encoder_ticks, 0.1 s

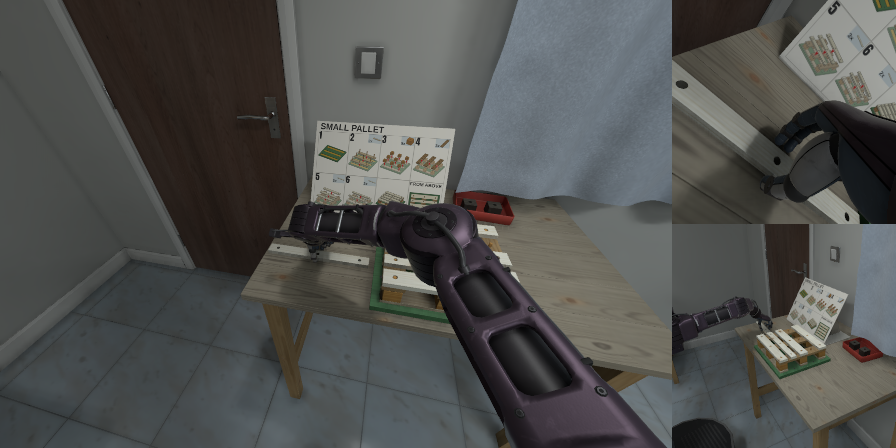R joints 93 0 -115 61 65 -62 87, 632 52 3, 0 0 -100, 98 -20 0, 35, tips 13 16 104, 20 63 105, 5 64 105, -9 34 56, -18 32 50. Torso joints 549. Base. Camera 138 -1 487, 79 0 -62, 0 -100 0
3101,2046,738,2742,2790,1347,3035,35,13,16,104,20,63,105,5,64,105,-9,34,56,-18,32,50,549,0,0,2048

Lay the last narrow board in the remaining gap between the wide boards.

3094,2046,735,2743,2781,1351,3042,35,13,15,104,20,63,105,5,64,105,-9,34,56,-18,33,49,549,0,0,2048
